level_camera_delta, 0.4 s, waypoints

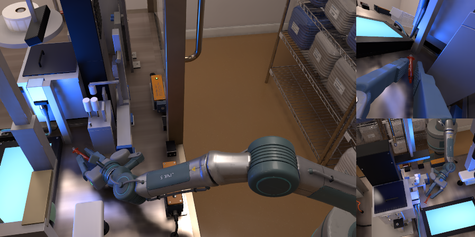R -290 830 613, -68 29 68, 69 -7 72, 17. Camera 848, 0 73 68, 100 0 0

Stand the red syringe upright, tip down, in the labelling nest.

R499501500500500500495
